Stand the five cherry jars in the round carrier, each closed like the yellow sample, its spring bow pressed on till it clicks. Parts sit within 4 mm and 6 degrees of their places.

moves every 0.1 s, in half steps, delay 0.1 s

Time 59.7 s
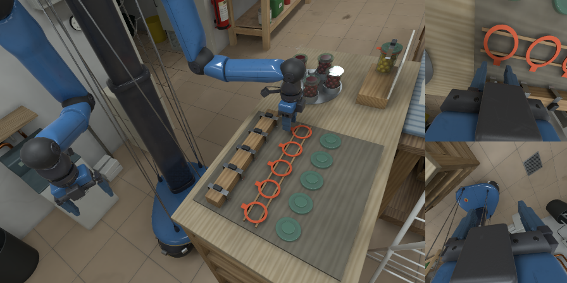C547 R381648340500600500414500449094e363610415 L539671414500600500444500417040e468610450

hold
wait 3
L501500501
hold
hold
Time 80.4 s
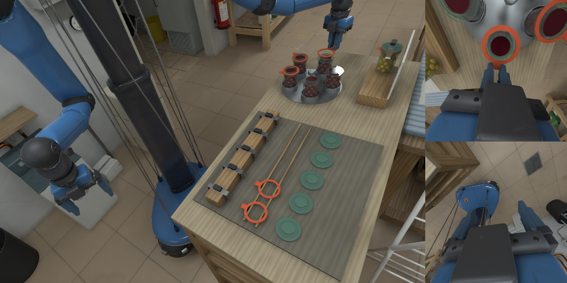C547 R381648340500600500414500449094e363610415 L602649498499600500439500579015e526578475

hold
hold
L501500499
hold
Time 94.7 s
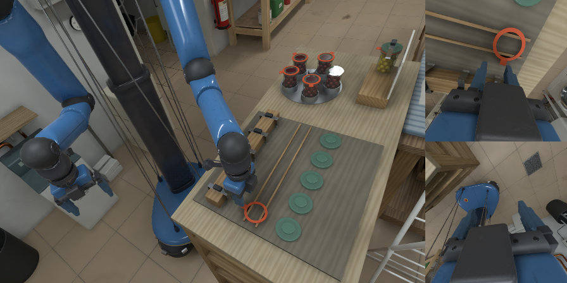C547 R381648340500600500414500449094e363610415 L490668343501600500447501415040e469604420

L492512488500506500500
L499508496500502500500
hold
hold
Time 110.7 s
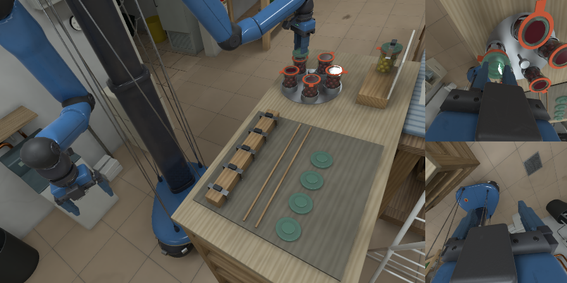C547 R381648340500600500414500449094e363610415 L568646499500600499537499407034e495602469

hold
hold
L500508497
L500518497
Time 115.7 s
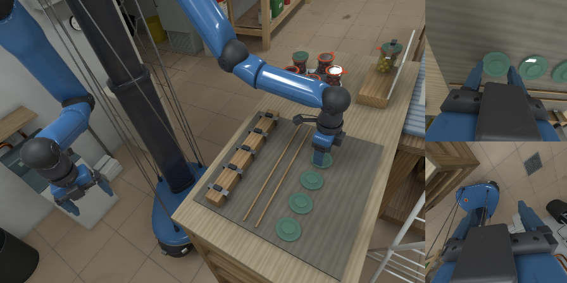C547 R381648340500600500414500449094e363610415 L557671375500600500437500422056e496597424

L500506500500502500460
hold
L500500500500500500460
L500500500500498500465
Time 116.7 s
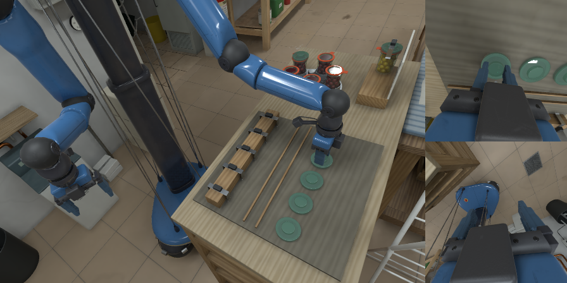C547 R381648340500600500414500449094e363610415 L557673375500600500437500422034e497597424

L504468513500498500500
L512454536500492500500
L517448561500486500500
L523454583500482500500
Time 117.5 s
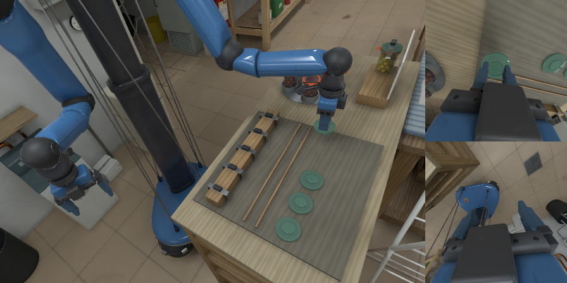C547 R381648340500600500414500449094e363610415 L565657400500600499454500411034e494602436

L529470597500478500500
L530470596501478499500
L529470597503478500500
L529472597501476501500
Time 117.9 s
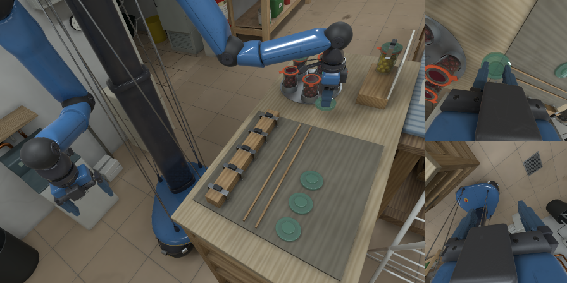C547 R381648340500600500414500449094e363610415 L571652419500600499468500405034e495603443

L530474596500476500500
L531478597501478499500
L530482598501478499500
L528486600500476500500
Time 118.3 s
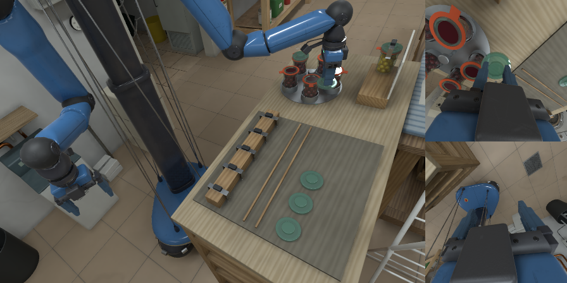C547 R381648340500600500414500449094e363610415 L578646443500600500487500401034e499602450

L528490600500476500500
L528496600500476500500
L530498598501478499500
L530498598503478500500
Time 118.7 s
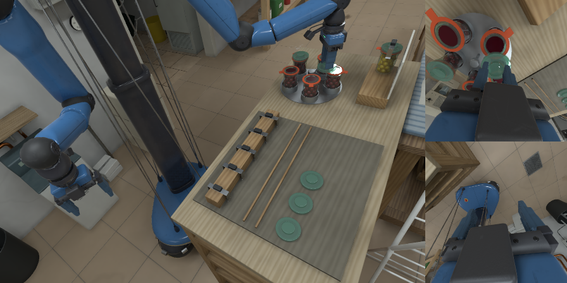C547 R381648340500600500414500449094e363610415 L585644465500600499505499400034e505598458

L529500597501478501500
L525500584500480500500
L521502568501484499500
L516506549501488499500
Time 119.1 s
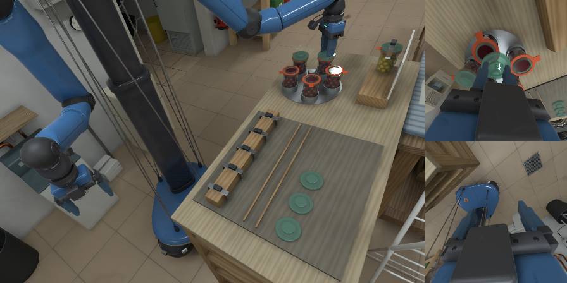C547 R381648340500600500414500449094e363610415 L591645485500600500521500402034e512593466

L509508530501492499500
L502508514
L501504504
L500502500
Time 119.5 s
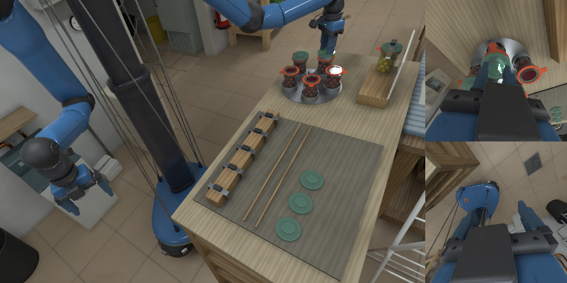C547 R381648340500600500414500449094e363610415 L592647491500600500526500403034e515590470

hold
hold
L499508499
L499516499
L501514499
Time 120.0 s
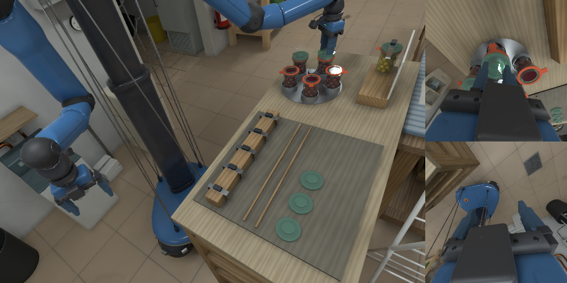C547 R381648340500600500414500449094e363610415 L592648491500600500526500403034e515590470

L501508499500500500522
L500504500
hold
hold
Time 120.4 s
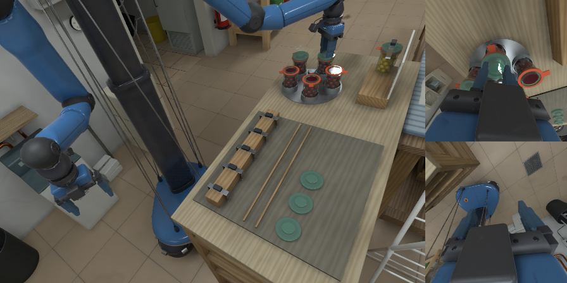C547 R381648340500600500414500449094e363610415 L593650490500600500525500403034e515590470

hold
hold
hold
hold
L497484494
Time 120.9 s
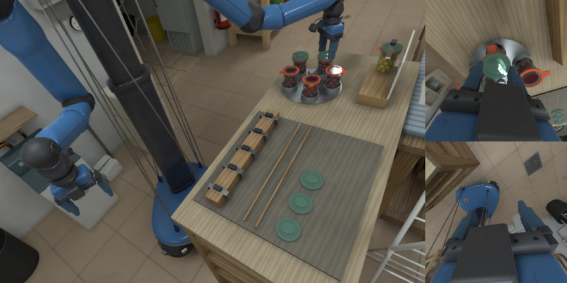C547 R381648340500600500414500449094e363610415 L593650491500600500526500403056e515590470

L492468483500504500500
L483466453500512500500
L472472424500518500500
L466486406499522501500
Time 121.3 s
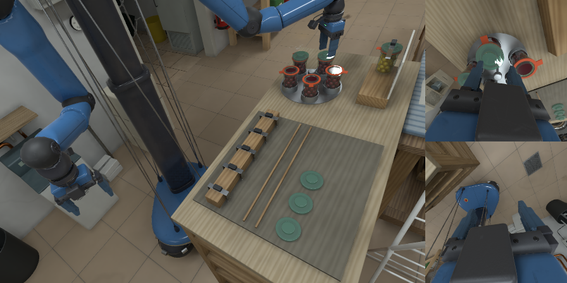C547 R381648340500600500414500449094e363610415 L590644483500600500520500402056e513592467

L463498397499524501500
L463504394500524500500
L463506397500524500500
L463508397499524501500
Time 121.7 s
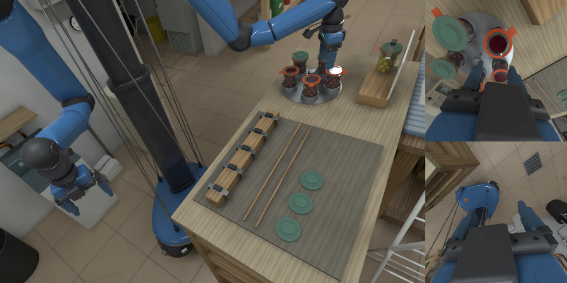C547 R381648340500600500414500449094e363610415 L582644461501600501502501400056e504599458

L463512397499526501500
L464516399499526501500
L464520399499524501500
L464522399500524500500
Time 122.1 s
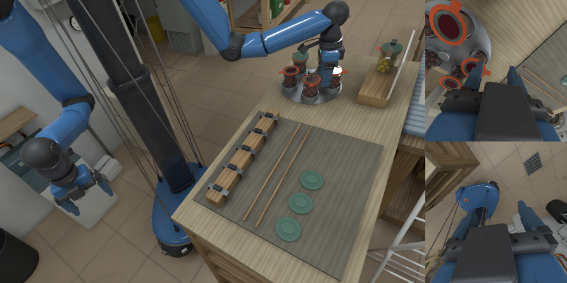C547 R381648340500600500414500449094e363610415 L575646441500600500485500401056e497603450

L463524400500524500500
L463522400497524500500
L466522400497524500500
L466524400500524500500
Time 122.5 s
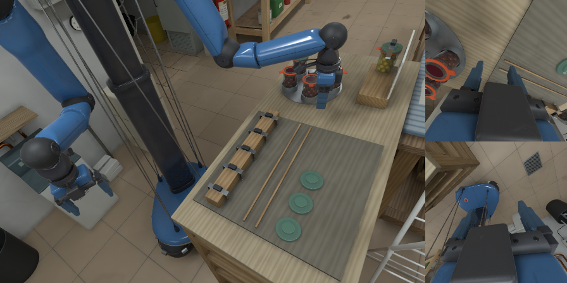C547 R381648340500600500414500449094e363610415 L567651419500600500467500406056e492604444

L464524399500524500500
L463524400499524501500
L466524400499524501500
L464522399499524499500
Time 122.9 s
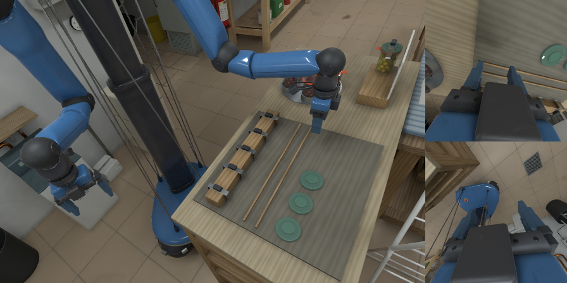C547 R381648340500600500414500449094e363610415 L558657394500600501448500415056e490604437

L463522400499524499500
L464522401499524501500
L466522403499522501500
L470520410497520500500
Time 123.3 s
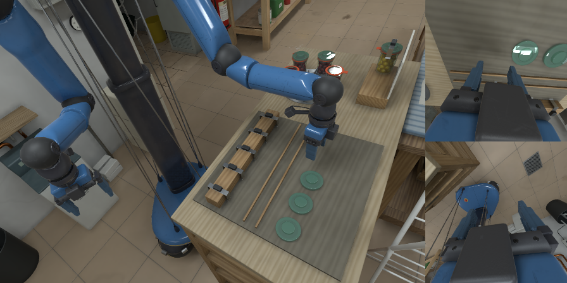C547 R381648340500600500414500449094e363610415 L551662374500600501435500424056e491600427

L474520426499518499500
L482518449500514500500
L490516469499508501500
L496512484
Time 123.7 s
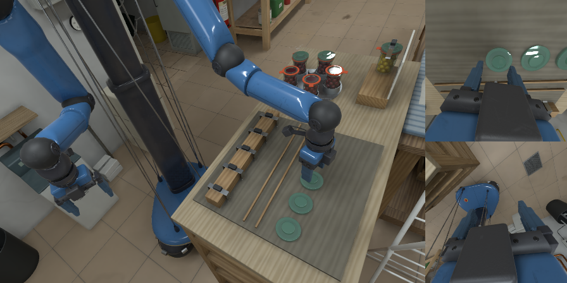C547 R381648340500600500414500449094e363610415 L544667357500600501425500434056e493596417

L499508496
hold
hold
hold
L500508503
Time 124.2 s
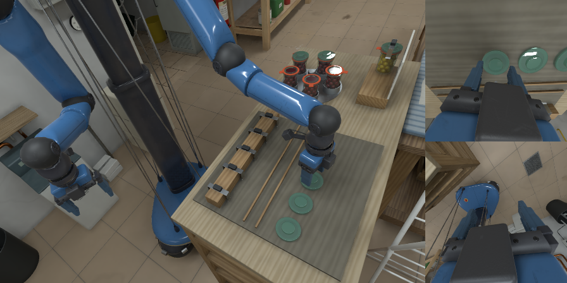C547 R381648340500600500414500449094e363610415 L544669356500600500424500435056e493594415

L500518503
L500518503
L500512500499500499460
L500510500499500499460
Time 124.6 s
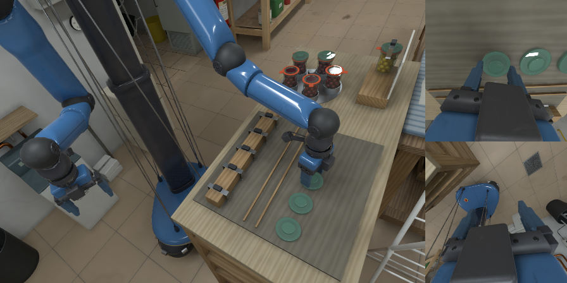C547 R381648340500600500414500449094e363610415 L544672356499600500424500435056e493594415

L500508500500500500460
hold
L500500500500500500460
L500500500500500500462
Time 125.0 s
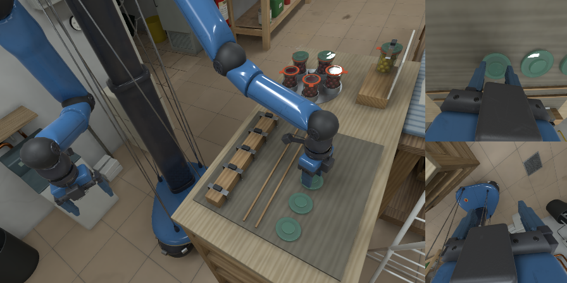C547 R381648340500600500414500449094e363610415 L544673356500600500424500435038e494594415

hold
hold
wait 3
L500484506
L501468513500498500500
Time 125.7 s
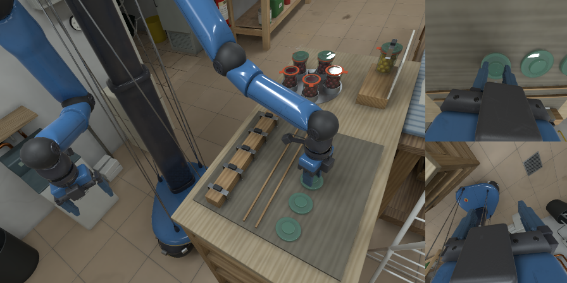C547 R381648340500600500414500449094e363610415 L544673356500600500424500435034e494594415

L502456537500490500500
L504450565500482500500
L505458586500478500500
L506470599501476501500
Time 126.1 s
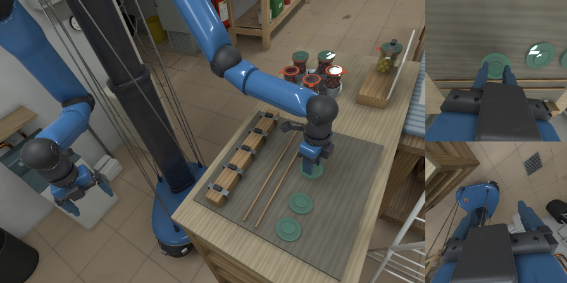C547 R381648340500600500414500449094e363610415 L545665364500600499429500429034e490599422

L507480603503474500500
L507482603503472500500
L507482603501472501500
L507482603500474500500
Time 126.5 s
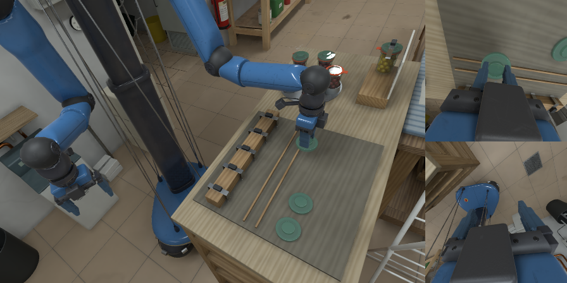C547 R381648340500600500414500449094e363610415 L546659386500600500444500417034e484605435

L507480603501474499500
L507480603503474500500
L507482603501472501500
L509482605500472500500
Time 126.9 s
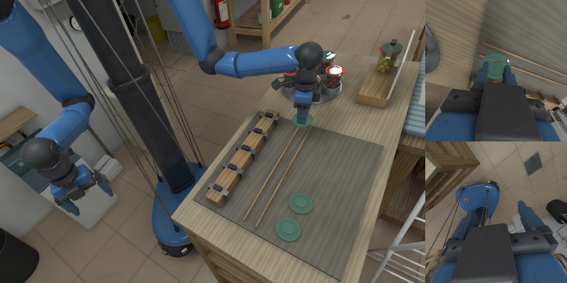C547 R381648340500600500414500449094e363610415 L548655408500600500462500408034e478608445

L509482605500474500500
L507482603503474500500
L507480603503472500500
L507480603501472501500
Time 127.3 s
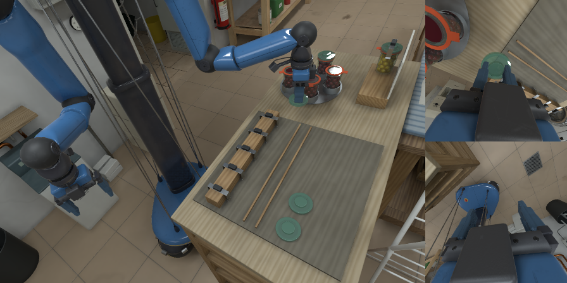C547 R381648340500600500414500449094e363610415 L550651431500600499482499402034e474610451

L507482603500474500500
L509482605501474499500
L507482603503474500500
L507482601501474501500
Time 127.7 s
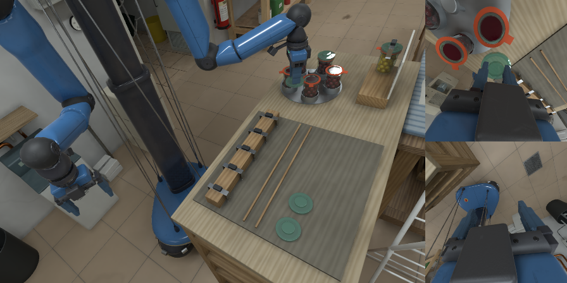C547 R381648340500600500414500449094e363610415 L551647451500600499500499400034e474610455

L508488589500476500500
L507494574501482499500
L504506551503488500500
L503514530501492501500
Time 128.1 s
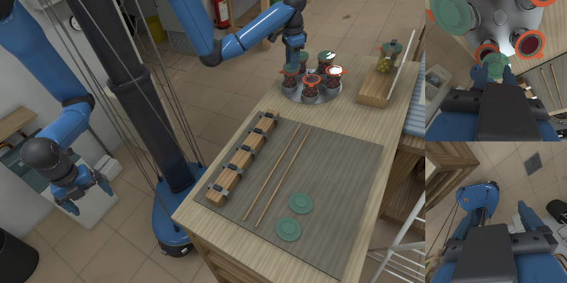C547 R381648340500600500414500449094e363610415 L553644473500600499519499402034e478609459

L503512511
L501508501
L500504500501500499500
hold
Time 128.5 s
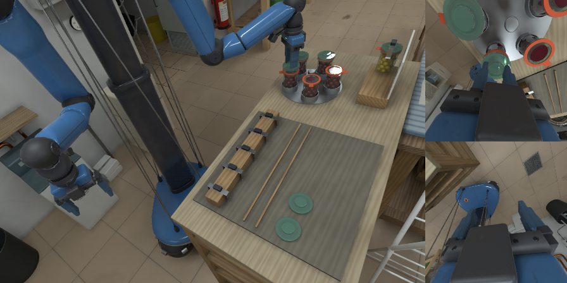C547 R381648340500600500414500449094e363610415 L553647477500600500523500403034e478609459

hold
L500508500
L499516499
L499514499
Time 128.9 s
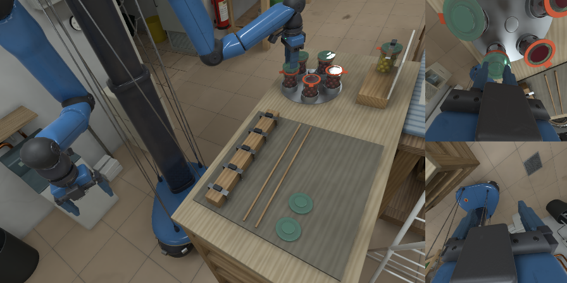C547 R381648340500600500414500449094e363610415 L553647477500600500523500403034e478609459

L500510500500500500522
hold
hold
hold
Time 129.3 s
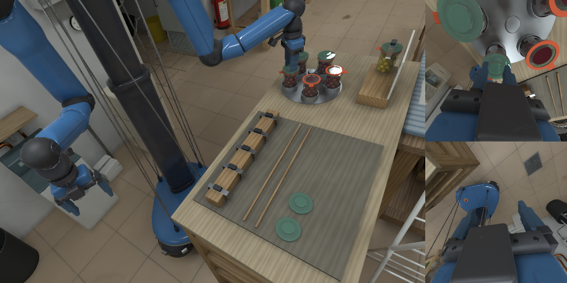C547 R381648340500600500414500449094e363610415 L553650477500600500523500403034e477609459

hold
hold
hold
hold
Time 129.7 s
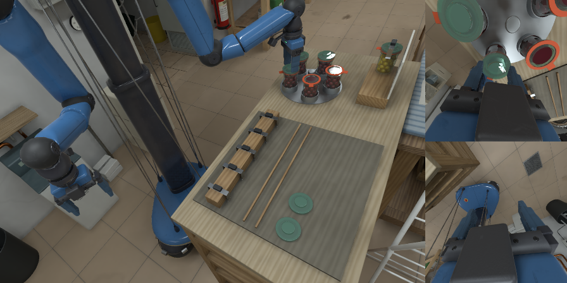C547 R381648340500600500414500449094e363610415 L553650477500600500523500403056e477609459

L499482496
L498468486500504497500
L495464457500512494500
L491472426502518496500
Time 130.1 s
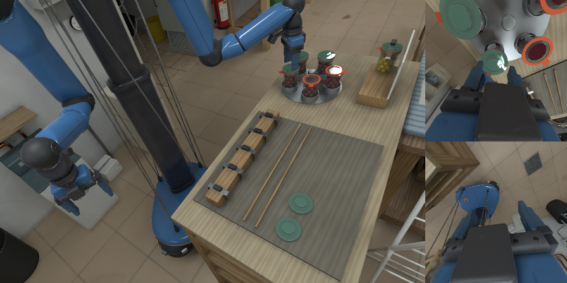C547 R381648340500600500414500449094e363610415 L553647476501600500521500402056e477609459

L485490406500524500500
L481506396500528503500
L482516393498528504500
L484520393498526504500
